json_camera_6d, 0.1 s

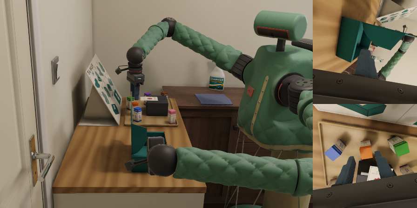R -110 -40 1709, -4 94 33, -43 -32 84, 42. L -20 159 1116, -19 4 98, -3 -100 3, 0. Camera 647, 4 -94 -33
{"right": {"position": [-0.110, -0.040, 1.709], "rotation": [-0.902, 0.108, -0.418, -0.429, -0.320, 0.845], "gripper": 0.042}, "left": {"position": [-0.020, 0.159, 1.116], "rotation": [-0.981, 0.027, -0.190, -0.033, -0.999, 0.030], "gripper": 0.000}}

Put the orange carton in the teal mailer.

{"right": {"position": [-0.110, -0.034, 1.712], "rotation": [-0.906, 0.106, -0.410, -0.421, -0.322, 0.848], "gripper": 0.042}, "left": {"position": [-0.020, 0.159, 1.116], "rotation": [-0.981, 0.028, -0.190, -0.034, -0.999, 0.030], "gripper": 0.000}}
